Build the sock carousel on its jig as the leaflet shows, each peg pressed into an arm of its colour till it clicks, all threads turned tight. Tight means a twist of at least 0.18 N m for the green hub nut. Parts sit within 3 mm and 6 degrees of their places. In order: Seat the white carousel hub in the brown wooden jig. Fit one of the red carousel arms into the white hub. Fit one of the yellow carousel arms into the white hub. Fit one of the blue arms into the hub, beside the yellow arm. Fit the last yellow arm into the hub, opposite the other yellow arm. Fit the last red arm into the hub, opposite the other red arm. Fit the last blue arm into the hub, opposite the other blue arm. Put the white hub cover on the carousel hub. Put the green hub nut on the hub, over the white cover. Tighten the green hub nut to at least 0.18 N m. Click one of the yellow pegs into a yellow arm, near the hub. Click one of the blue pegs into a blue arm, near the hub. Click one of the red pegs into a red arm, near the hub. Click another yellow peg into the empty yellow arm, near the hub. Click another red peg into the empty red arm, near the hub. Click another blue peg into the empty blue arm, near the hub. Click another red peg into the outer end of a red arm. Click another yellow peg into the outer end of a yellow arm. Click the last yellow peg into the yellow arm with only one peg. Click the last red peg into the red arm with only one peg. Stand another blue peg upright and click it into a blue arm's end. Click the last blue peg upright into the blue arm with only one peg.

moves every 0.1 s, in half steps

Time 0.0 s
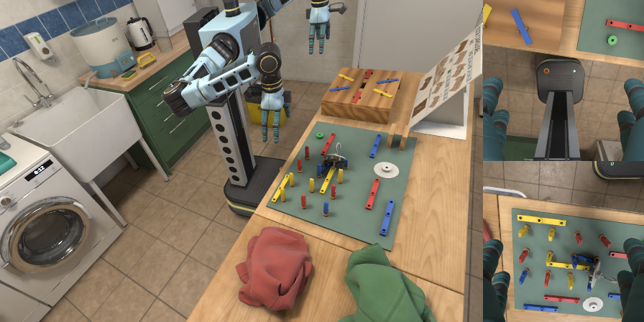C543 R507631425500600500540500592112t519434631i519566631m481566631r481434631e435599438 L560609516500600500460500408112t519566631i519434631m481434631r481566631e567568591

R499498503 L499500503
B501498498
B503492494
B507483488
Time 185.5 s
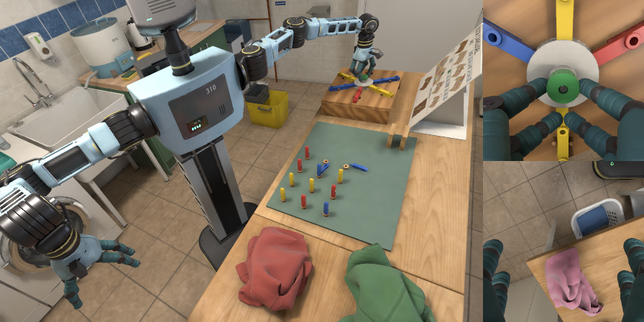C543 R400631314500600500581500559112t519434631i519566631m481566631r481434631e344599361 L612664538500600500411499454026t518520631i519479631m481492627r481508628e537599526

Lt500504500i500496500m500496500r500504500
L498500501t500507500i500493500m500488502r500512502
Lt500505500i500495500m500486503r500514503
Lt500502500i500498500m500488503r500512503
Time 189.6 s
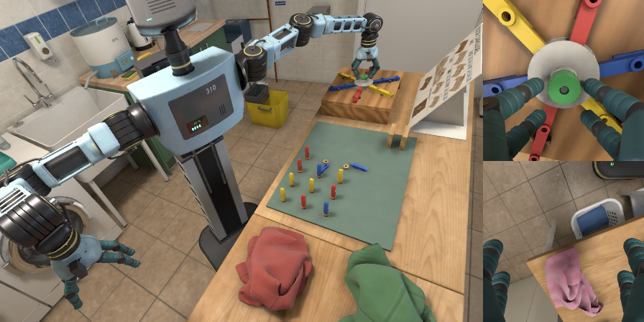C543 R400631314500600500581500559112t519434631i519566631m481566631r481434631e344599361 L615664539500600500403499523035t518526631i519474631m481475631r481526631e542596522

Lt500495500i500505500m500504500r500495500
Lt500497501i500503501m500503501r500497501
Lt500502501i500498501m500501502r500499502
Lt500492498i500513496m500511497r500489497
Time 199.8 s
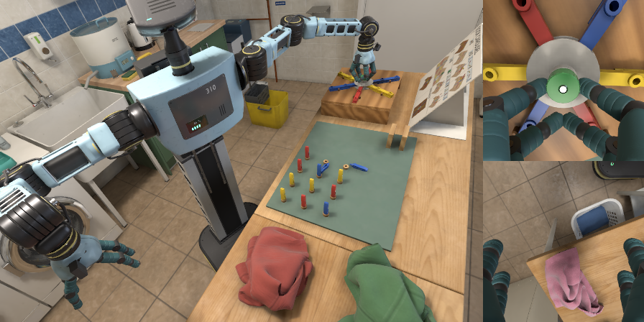C543 R400631314500600500581500559112t519434631i519566631m481566631r481434631e344599361 L610665532500600500550500414023t519519630i519480630m481494626r481506626e534596528

L495498513500580500500t500493498i500512496m500503498r500497498
L497498508500544500500t499500500i500499500m500501500r500501500
Lt500502500i500498500m500498500r500502500
Lt500504500i500496500m500496500r500504500
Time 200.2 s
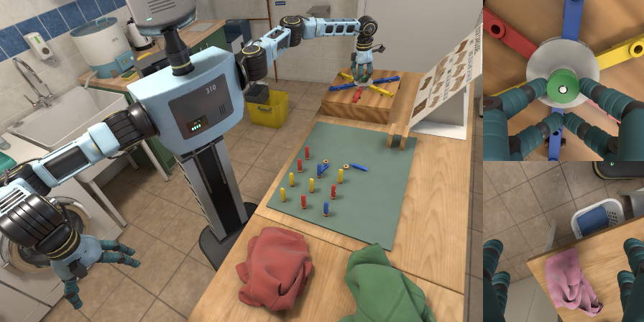C543 R400631314500600500581500559112t519434631i519566631m481566631r481434631e344599361 L609664534500600500508500400027t519521630i519478631m481493626r481507626e534597528

Lt500506500i500494500m500488502r500511502
Lt499506501m500486504r500514504
Lt499502500i500498500m500487503r500513504
Lm500491502r500510503
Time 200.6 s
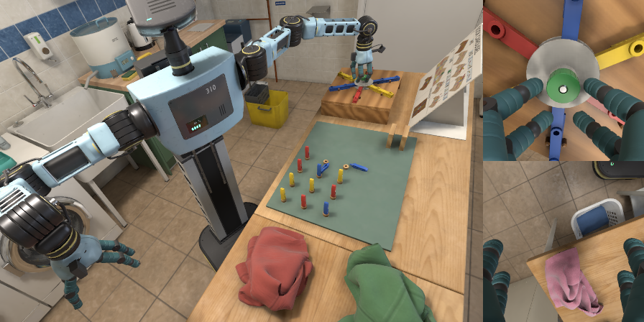C543 R400631314500600500581500559112t519434631i519566631m481566631r481434631e344599361 L609664534500600500508500400038t519527631i519473631m481480629r481520629e534597528

Lm500494502
Lr500504501
Lt500501501
Lm500499500
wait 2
Lt500488499i500511500m500512500r500489500
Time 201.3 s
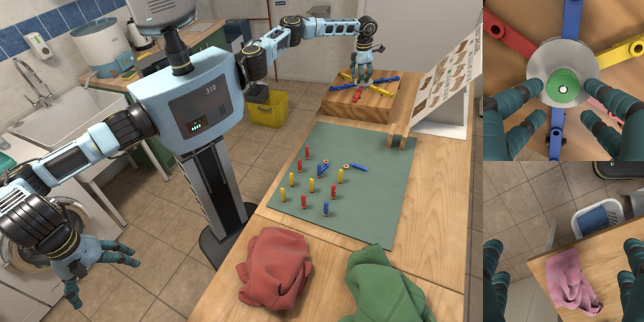C543 R400631314500600500581500559112t519434631i519566631m481566631r481434631e344599361 L609664534500600500508500400038t518527631i519473631m481474631r481526631e534597528

hold
Lt500492500i500511500r500490500
Lt500501500i500499500
Lt500493497i500510496m500508497r500493497
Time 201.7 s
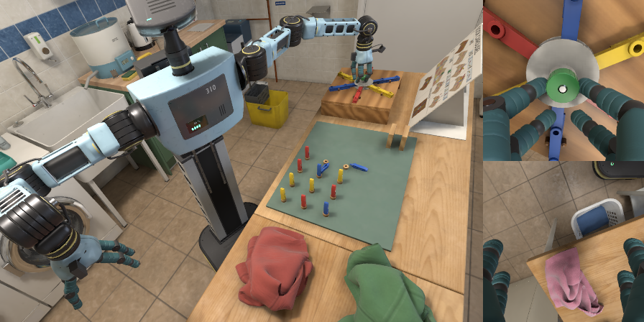C543 R400631314500600500581500559112t519434631i519566631m481566631r481434631e344599361 L609664534500600500508500400026t518521632i519478632m481485631r481515631e534597528

Lt500481492i500527488m500523488r500477489
Lt500471486i500540477m500534477r500466478
Lt500470484i500542473m500530477r500470478
L497498503500510500500i500542473m500528479
